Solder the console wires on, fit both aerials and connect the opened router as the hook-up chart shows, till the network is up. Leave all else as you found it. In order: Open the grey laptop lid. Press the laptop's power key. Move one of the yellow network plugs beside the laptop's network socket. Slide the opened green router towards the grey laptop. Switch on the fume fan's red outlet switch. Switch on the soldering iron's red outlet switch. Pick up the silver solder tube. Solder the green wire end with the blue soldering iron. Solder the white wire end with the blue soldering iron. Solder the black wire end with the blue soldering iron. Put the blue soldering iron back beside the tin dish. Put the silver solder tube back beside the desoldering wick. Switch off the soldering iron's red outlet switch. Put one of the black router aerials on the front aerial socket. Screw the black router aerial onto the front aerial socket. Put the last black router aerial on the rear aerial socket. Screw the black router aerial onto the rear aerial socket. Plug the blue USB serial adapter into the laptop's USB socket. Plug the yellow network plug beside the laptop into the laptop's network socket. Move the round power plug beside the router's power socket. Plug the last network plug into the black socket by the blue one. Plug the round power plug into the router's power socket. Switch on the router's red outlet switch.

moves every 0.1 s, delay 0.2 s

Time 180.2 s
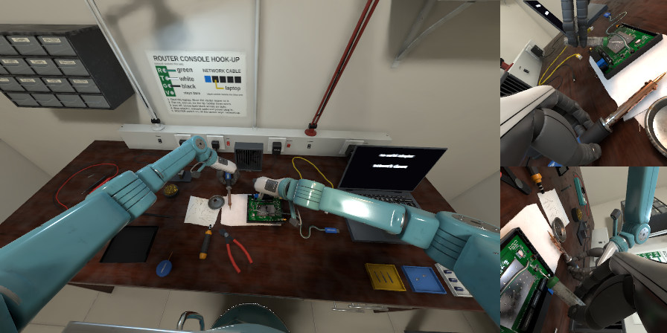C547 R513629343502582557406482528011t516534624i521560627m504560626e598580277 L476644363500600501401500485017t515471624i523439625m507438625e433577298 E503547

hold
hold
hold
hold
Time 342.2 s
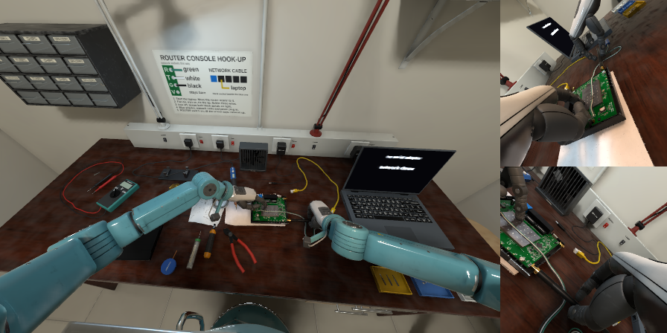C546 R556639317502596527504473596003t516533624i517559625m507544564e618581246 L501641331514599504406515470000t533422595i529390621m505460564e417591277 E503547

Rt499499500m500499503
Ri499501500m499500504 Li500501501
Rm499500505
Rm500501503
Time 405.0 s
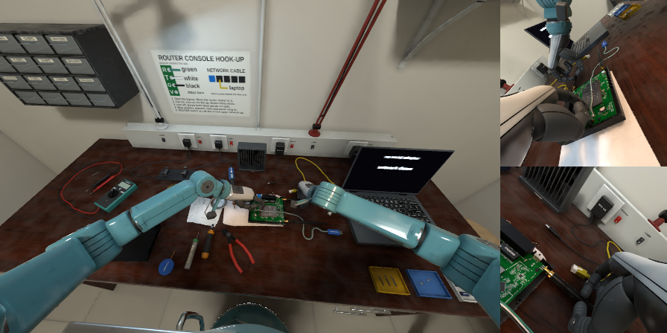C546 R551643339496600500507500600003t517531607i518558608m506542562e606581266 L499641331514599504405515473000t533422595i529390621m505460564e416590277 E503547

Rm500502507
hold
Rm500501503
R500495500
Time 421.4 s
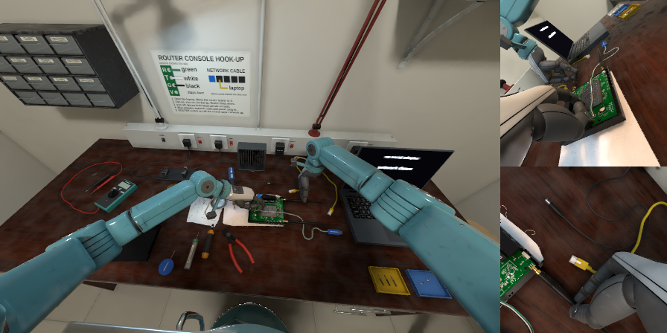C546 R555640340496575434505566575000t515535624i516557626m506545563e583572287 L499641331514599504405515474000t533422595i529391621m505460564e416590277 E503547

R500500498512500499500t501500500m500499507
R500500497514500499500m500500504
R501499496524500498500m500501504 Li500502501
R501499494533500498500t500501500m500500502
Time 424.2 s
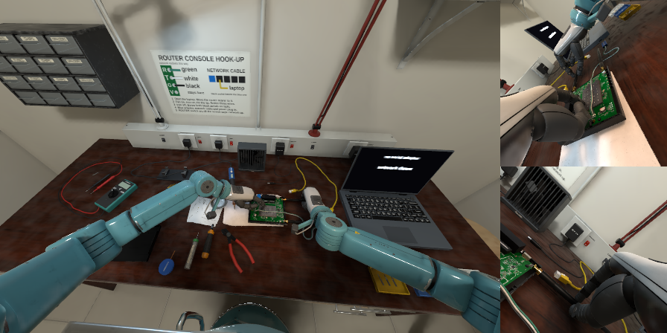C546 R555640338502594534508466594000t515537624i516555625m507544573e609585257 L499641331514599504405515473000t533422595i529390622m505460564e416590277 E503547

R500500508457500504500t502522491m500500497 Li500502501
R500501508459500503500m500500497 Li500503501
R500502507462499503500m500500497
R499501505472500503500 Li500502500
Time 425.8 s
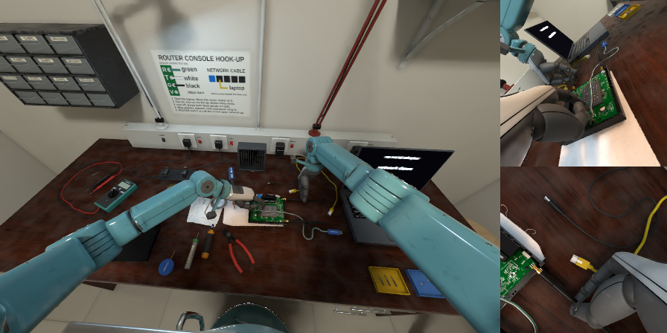C546 R555640340494566425505576565000t515538624i516555625m507544563e567566293 L499641331514599504405515474000t533422595i529390621m505460564e416590277 E503547

hold
hold
hold
hold
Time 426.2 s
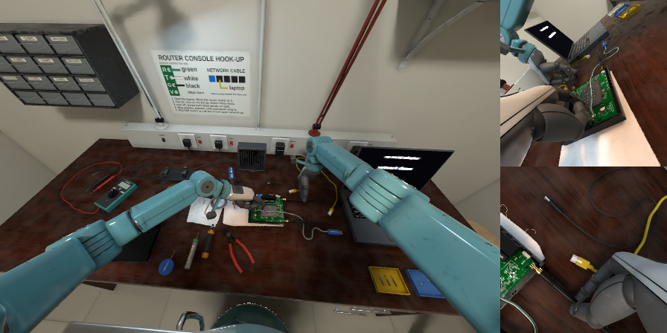C546 R555640340494565425505576565000t515538624i516555625m507544563e567566293 L499641331514599504405515474000t533422595i529390621m505460564e416590277 E503547

hold
hold
hold
R500499499t502514495i503486494m500501500
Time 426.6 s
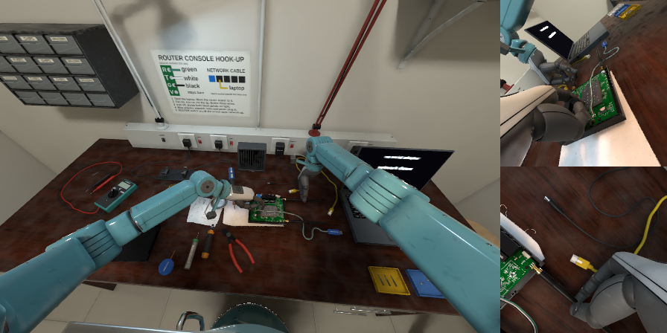C546 R555640340494565425505576565000t515538624i516555625m507544563e567566293 L499641331514599504405515474000t533422595i529390621m505460564e416590277 E503547

R500499499501500500500t500503499i500497499m500501500
R500499500505500500500t500499500i500501500m500499500
R499498499510500499500t500498500i499501500m500499500
R500498497512500499500t500498500i500501500
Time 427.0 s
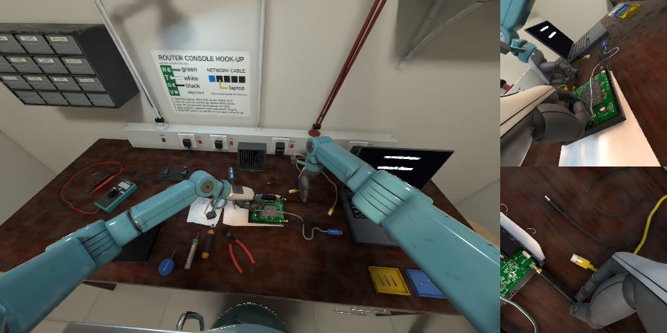C546 R555640340494567426505575566000t515538624i516556625m507545563e573568291 L499641331515599504405515474000t533422595i529390621m505460564e416590277 E503547

R500499497513500499500t500497500i500501500 Li500503502
R499499498513500500500t500498500i500502499
R500499498512500500500e525504486
R500499498513500499500 Li500502501
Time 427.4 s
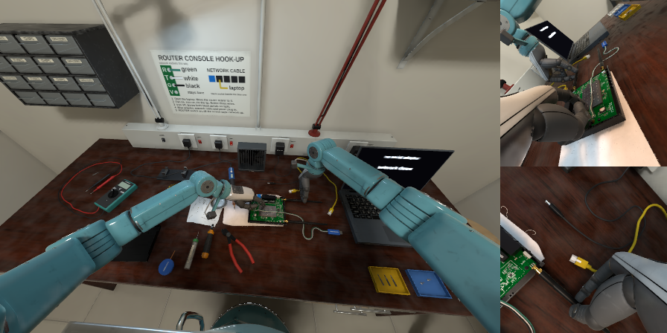C546 R555639339496579439507561579001t515535624i516558626m507544563e587574284 L499641331514599504405515474000t533422595i529390622m505460564e416590277 E503547

R500500496522500498500m500500502
R500500495532500498500t500499500i500501500
R500499493537500497500i500501501m500500506
R499499492540500497500t500498501i500501501 Li500502500
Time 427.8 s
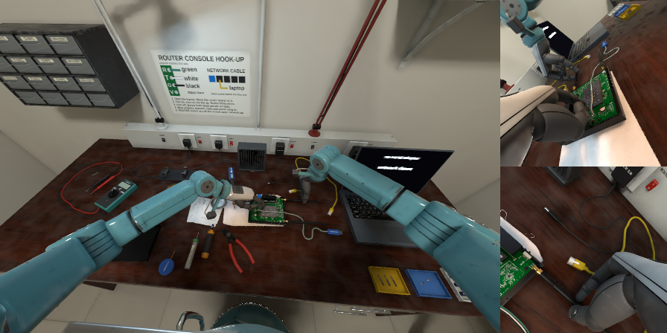C546 R555640339498593463508537593002t515534624i516559625m507544564e600577274 L499641331515599504405515474000t533422595i529390622m505460564e416590277 E503547

R498500493540499497500
R498501493539499497500m499498504
R498501494537500498500m499499504e501523463 Li500503500
R498501495525500499500
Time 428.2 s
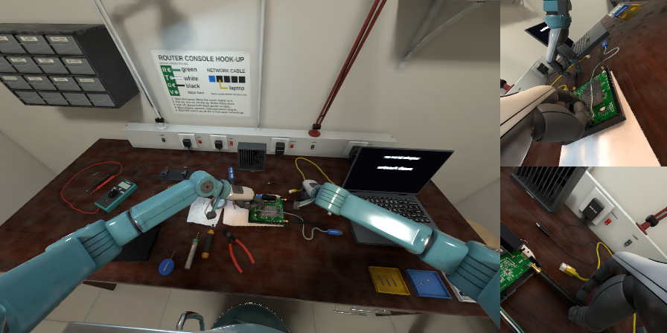C546 R555639338502598519508481598004t515532625i516561626m507544569e608585257 L499641331515599504405515474000t533422595i529390621m505460564e416590277 E503547

R499501498511499499500
Rm500501502 Li499504501
hold
Li499504502
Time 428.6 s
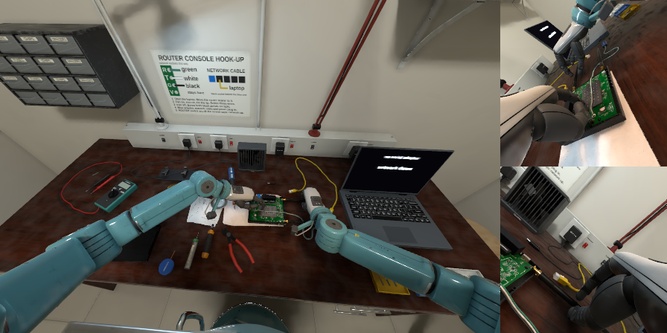C546 R554639338503588547507453588004t515532625i516561626m506543573e608589250 L499641331514599504405515473000t533422595i529391621m505460564e416590277 E503547

hold
Li500504502
Li500503502
Li500502501
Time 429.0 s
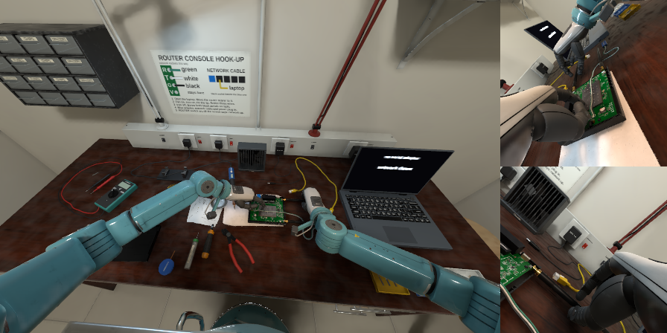C546 R555639338503588547507453588004t515532625i516561626m506543574e608589250 L499641331514599504405515474000t533422595i529391621m505460564e416590277 E503547

Rt500502500i500498500
R500501500t500506500i500494500
hold
Rt500506500i501494500 Li500502501
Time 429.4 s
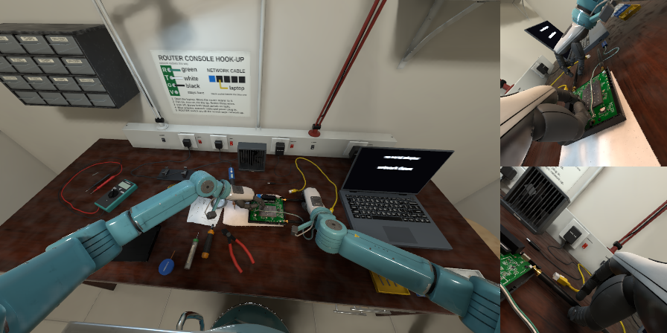C546 R555639338503588547507453588003t515533625i516560626m506543574e608589250 L499641331515599504405515474000t533422595i529391622m505460564e416590277 E503547

Rt500502499i501494499
Rt501511496i502489496m500500498
Rt502519492i503481491m500500497
Rt503525490i504478489m500500497
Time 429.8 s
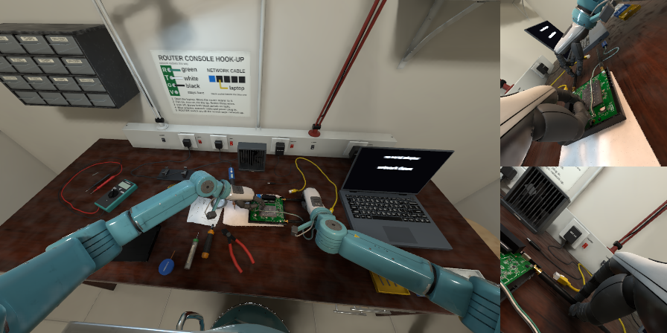C546 R555639338503588547507453588000t515536625i516555626m506543574e608589250 L499641331514599504405515474000t533422595i529390622m505460564e416590277 E503547

Rm500500497
R501500502489501501500m500500497
R501499505475501502500i504478490m500500497
R501499508465500502500m500500497e497483533 Li499502500
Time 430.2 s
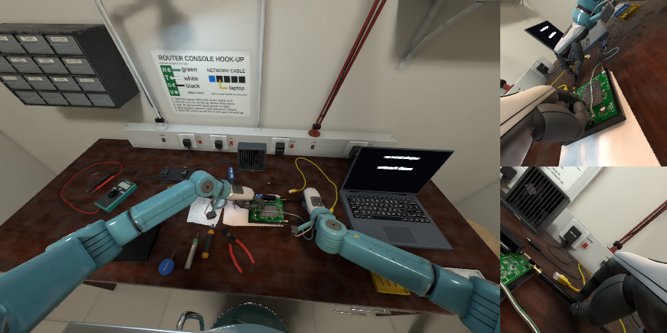C546 R555640338503589545507455589000t515538624i516554625m506543570e608589252 L499641331515599504405515474000t533422595i529390622m505460564e416590277 E503547

R501501509459500503500e488483540
R501501508455500503500m500500497
R501501508457499503500
R500502507460499504500m500500497
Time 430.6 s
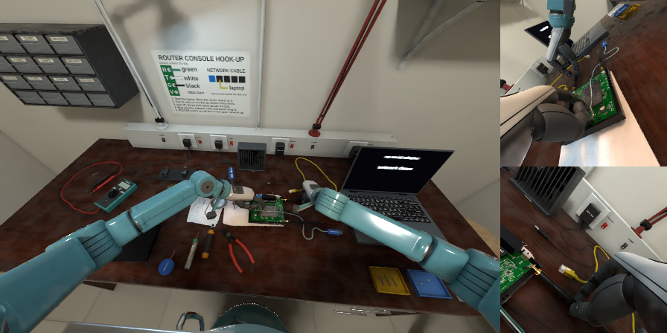C546 R555640339500600496509504600000t515538624i517553625m506544567e604581268 L499641331514599504405515474000t533422595i529390621m505460564e416590277 E503547

R500502505469500503500 Li500503502
R499501503480500502500 Li500504502
R500501502486500501500m500501498 Li500503502
R500501502488500501500
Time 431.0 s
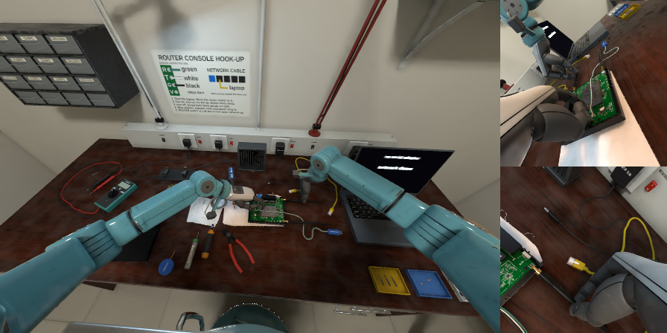C546 R555639340496585447506553584000t516538624i517553625m506544564e590575282 L499641331514599504405515474000t533422595i529390621m505460564e416590277 E503547

R500501502488500501500
R500502502488500501500 Li500502500
R499502502487500500500 Li500501500
R500501501491500500500
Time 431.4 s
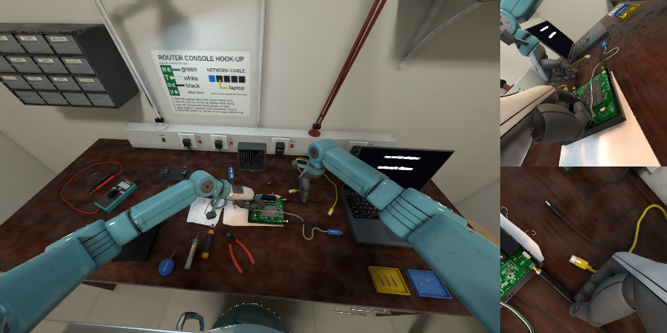C546 R555639340494573432505568573000t516538624i517554625m506545563e578571289 L499641331515599504405515474000t533422595i529391622m505460564e416590277 E503547

R500499500 Li500502501
Li499502501
hold
hold
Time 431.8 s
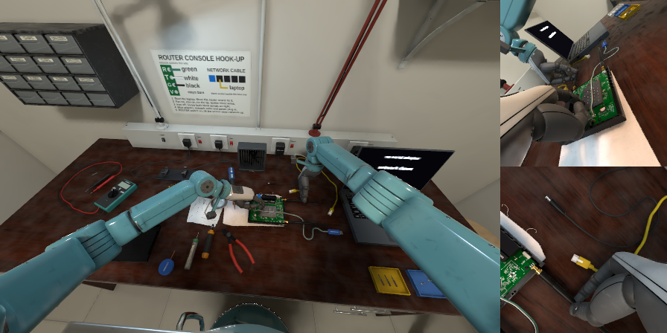C547 R555639339494566425505576565000t515539624i517554625m506545563e569567292 L499641331515599504405515474000t533422595i529390621m505460564e416590277 E503547

hold
hold
Rt502520492i503481491 Li500501500
Rt501508497i501492497
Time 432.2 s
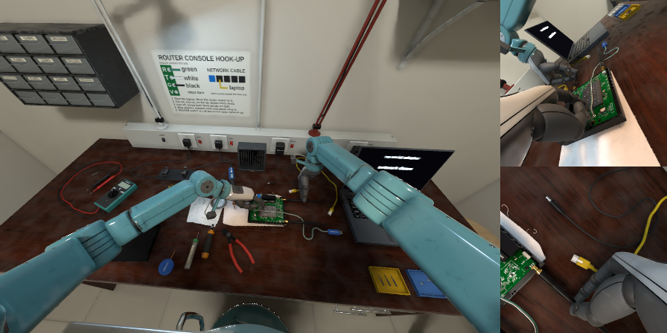C546 R555639340494566425505575566000t515539624i517554625m506545563e569567292 L499641331515599504405515474000t533422595i529391622m505460564e416590277 E503547

R500499500505500500500t500499500i499500500
R500499499510500499500i499501500e541513485
R501499497512500499500t500498500i500501500
R500499497513500499500t500498500i500502500
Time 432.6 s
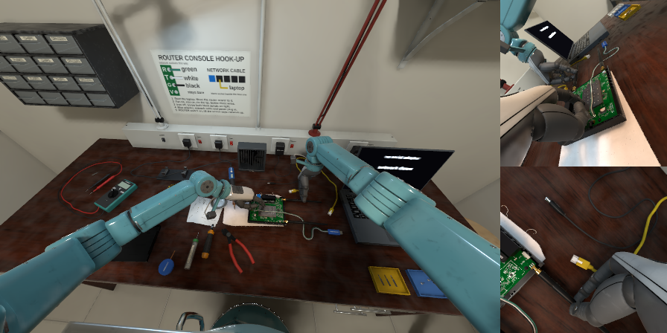C546 R555639340495569428505572569000t516537624i516555626m506545563e578570289 L499641331515599504405515474000t533422595i529390621m505460564e416590277 E503547

R500499498513500499500t500495500i500504499m500500501
R500499497513500500500i499505499m500500502
R500500497514500500500t500497500m500499507
R500499497523500498500i499502500m500499504
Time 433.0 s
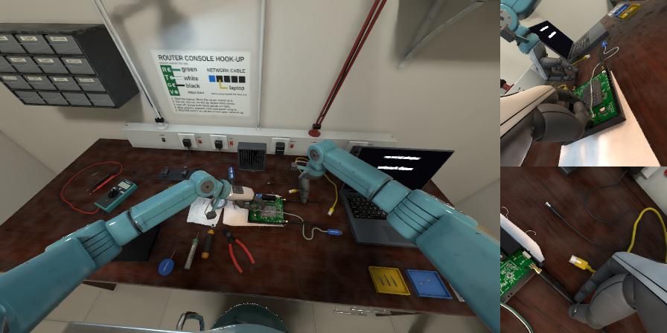C546 R555639339496582443507557582002t515534624i516558625m506545563e591574283 L499641331514599504405515474000t533422595i529390621m505460564e416590277 E503547

R500499495532500497500m500499507
R499499492538500497500m500500505 Li499501501
R499499492540500498500m500500505
R498500493540500498500
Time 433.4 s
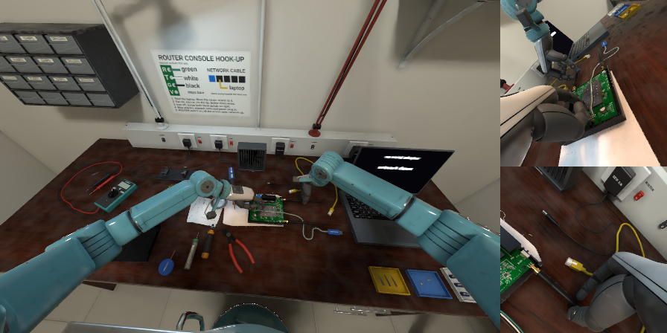C547 R555639339499597477508523597005t515532624i516561625m506543570e604579269 L499641331514599504405515474000t533422595i529390621m505460564e416590277 E503547

R498501493539499497500m500500502
R498502494536499497500e501522464
R499502496524499498500 Li500501500
hold
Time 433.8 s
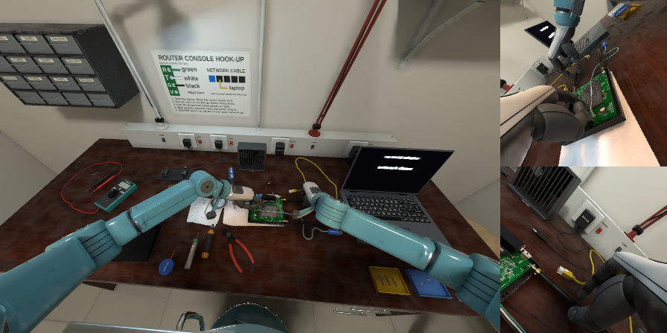C546 R555639338503594533507467594005t515532624i516561625m506543574e609588253 L499641331515599504405515474000t533422595i528390622m505460564e416590277 E503547

R500501501
hold
hold
hold
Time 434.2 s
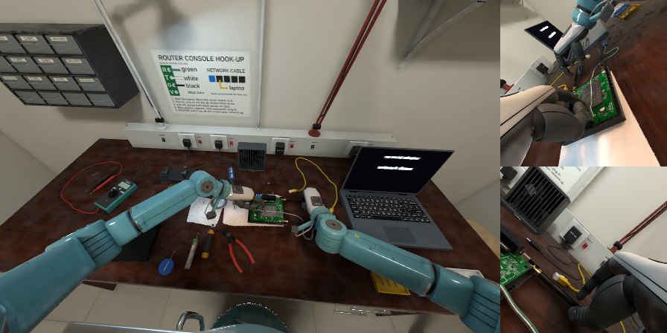C546 R555639338504588547506453588005t515532624i516561625m506543574e608589251 L499641331514599504405515474000t533422595i529390621m505460564e416590277 E503547

hold
Li500502501
Rt499500500
hold
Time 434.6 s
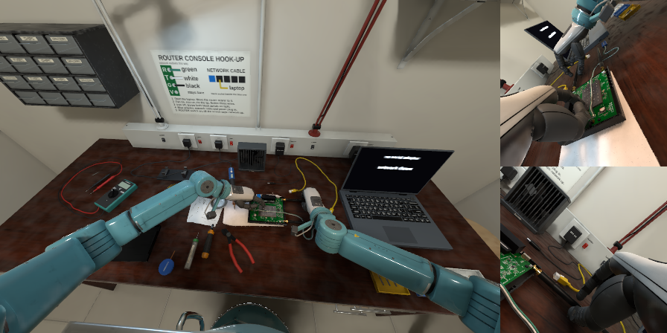C546 R555639338504588546506453588004t515532624i516561625m506543574e608589251 L499641331514599504405515474000t533422595i529390621m505460564e416590277 E503547

hold
hold
hold
hold
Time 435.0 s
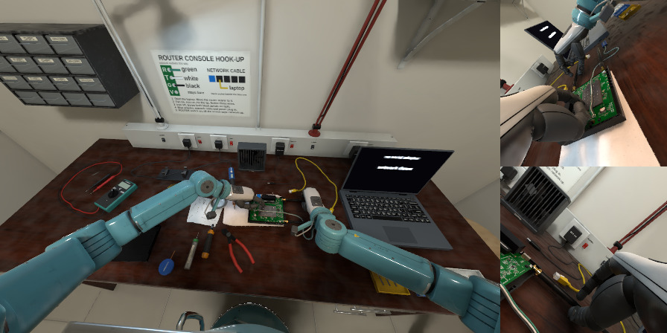C546 R555639338504588546506453588004t515533624i516561625m506543574e608589251 L499641331514599504405515474000t533422595i529390621m505460564e416590277 E503547

Li500501500
hold
Rt500502500i500498500
R500501500t500505500i500496500
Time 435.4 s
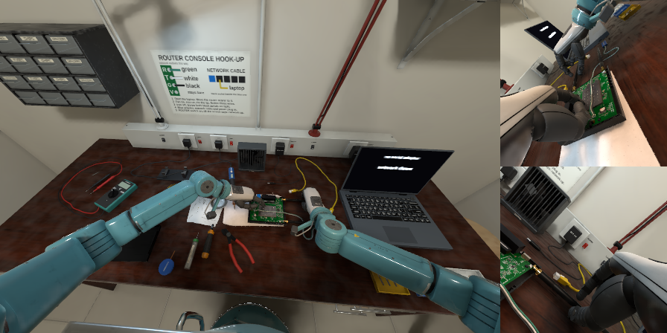C546 R555639338504588546506453588004t515533624i516561625m506543574e608589251 L499641331514599504405515474000t533422595i529390621m505460564e416590277 E503547

R500501499500501500500
Rt500505500i500496500
Rt500505500i500496500 Li500502501
Rt500501500i500498500
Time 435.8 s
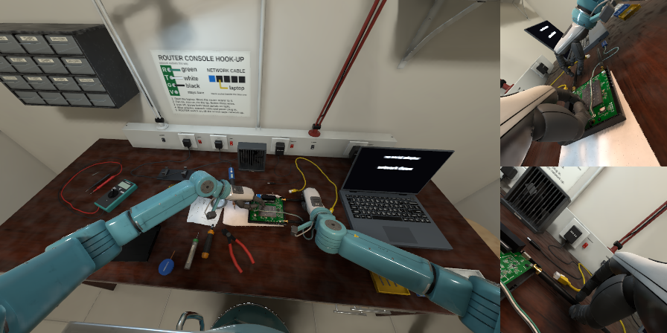C546 R555639337504589546507454588000t515536624i516558625m506543574e608590250 L499641331514599504405515474000t533422595i529390621m505460564e416590277 E503547

R501500501498500501500t501508497i502492497m500500499
R501500504485500502500t502517493i503484493m500500497
R502499506472500502500t503523490i504479490
R501499508463500502500m500500497e494482535
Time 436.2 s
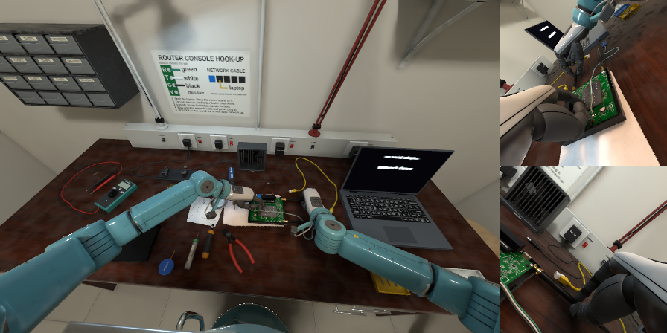C546 R555640337503590543508457590000t515538624i516556625m506543574e608588253 L499641331514599504405515474000t533422595i529390621m505460564e416590277 E503547

R501500508457500503500i504479491m500500497e485482542
R501501508456500504500m500500497 Li500502501
R501502508458500504500m500500497
R500502507462500503500
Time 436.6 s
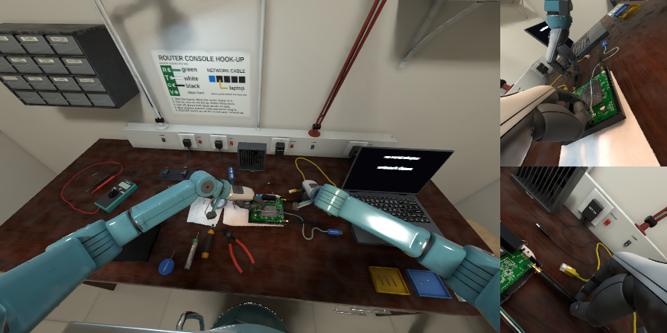C546 R555640339500600490509510599000t516539624i516555625m506543570e603581269 L499641331514599504405515474000t533422595i529390621m505460564e416590277 E503547

R499501504472500503500m500500497
R499501502482500502500
R500502502487500501500
R500502502487500501500i504479490m500500497
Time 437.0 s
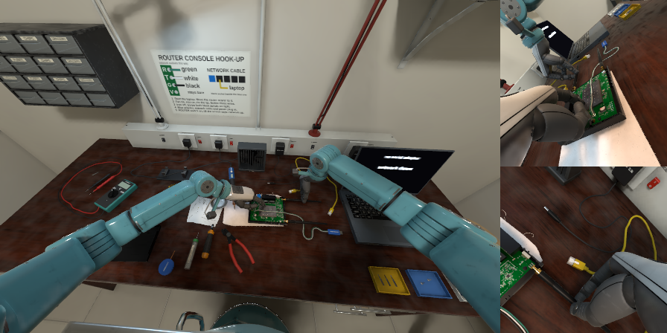C546 R555640339495584445507555583000t515539624i516555625m507544567e589575283 L499641331514599504405515474000t533422595i529390621m505460564e416590277 E503547

R500502502487500501500
R500502502487500501500
R500501502489500500500m500501499
R499500501494500500500
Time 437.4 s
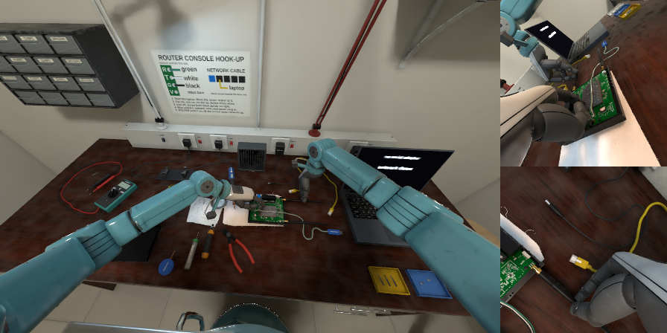C546 R555640340494571430506570571000t515539624i517555625m507544564e576570290 L499641331514599504405515473000t533422595i529390621m505460564e416590277 E503547

hold
Li499502501
hold
hold
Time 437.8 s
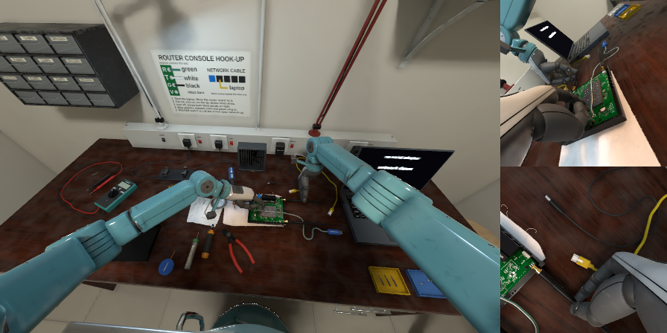C547 R555639339493565425505576565000t515540624i517555625m507545563e569567293 L499641331514599504405515474000t533422595i529391622m505460564e416590277 E503547

R500500500t502520492i503480491
Rt501510496i501490496
Rt500499500i499500500
R500500500505500499500i499501500 Li500501500
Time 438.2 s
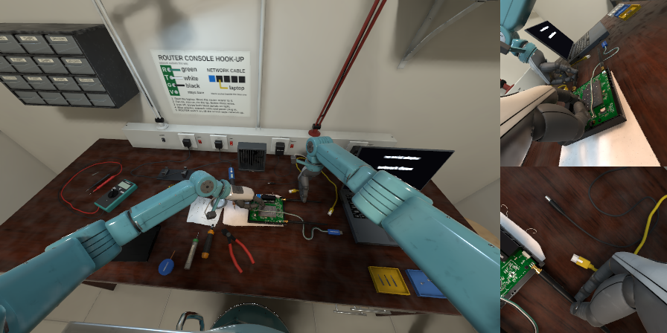C546 R555639339494566425505576565000t515540624i517555625m507545563e569567292 L499641331515599504405515474000t533422595i529391622m505460564e416590277 E503547

R500499499511500499500t500498500i500501500e542514485
R501499497513500499500t501498500i501501500
R500499497513500499500t500497500i500502500
R500500498513500499500t500497500i500503499
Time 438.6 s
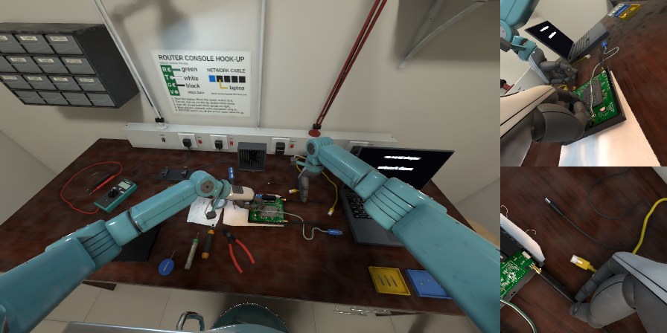C547 R555639339495573432506568573000t515537624i516558626m507545563e582571287 L499641331514599504405515474000t533422595i529390621m505460564e416590277 E503547

R500500498513500499500
R501500497515500499500
R500499496524500498500i500501500
R500499494533500498500
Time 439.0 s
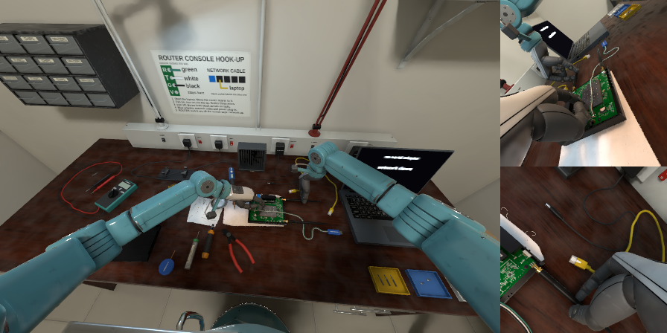C546 R555640339496585447507553585003t515535624i516560625m507545563e593575280 L499641331514599504405515474000t533422595i529390621m505460564e416590277 E503547

R499499492538500498500m500500502
R499499493540500497500t500499500m500499505
R498500493540500497500i499500501m500499504e517519460
R499501493539500497500t500498501m500499507e508521462
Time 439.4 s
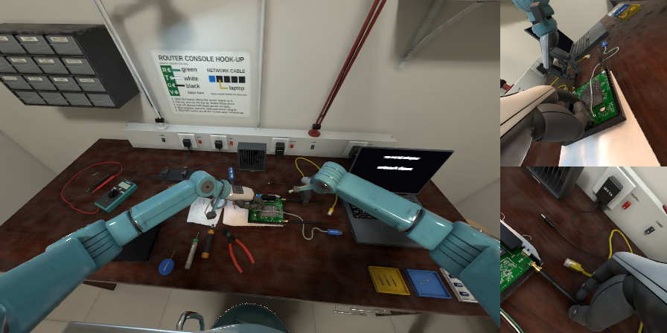C546 R555640338500600493509507599003t515534624i516561625m507545564e607581264 L499641331514599504405515474000t533422595i529390621m505460564e416590277 E503547

R499501494535499497500m500500504
R498501496522499498500m500501504
R499502499509500499500m500500502
Rm500500502
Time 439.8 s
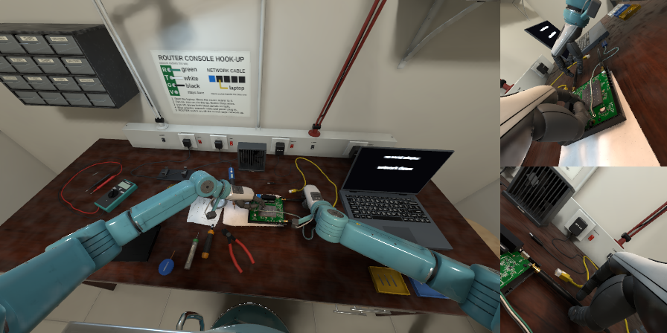C546 R555639337504590543507457590004t515533625i515561626m507543571e608589251 L499641331514599504405515474000t533422595i529390621m505460564e416590277 E503547

R501502501500500500500m499500502
Rm499500502
Li500501501
R500501500t500499500m500500501
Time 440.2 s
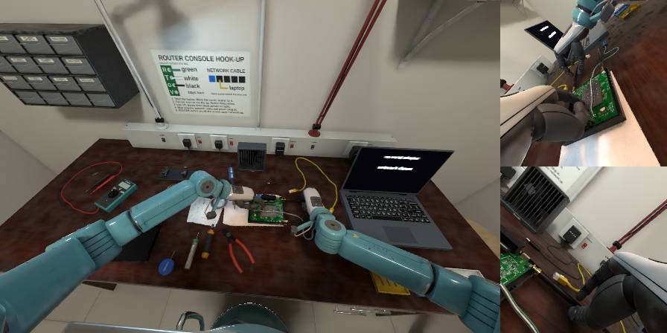C546 R555639338504588547507453588004t515533625i515561626m506544573e608589251 L499641331514599504405515474000t533422595i529390621m505460564e416590277 E503547

hold
Li500501500
Rt500499500
Rt499500500i500498500
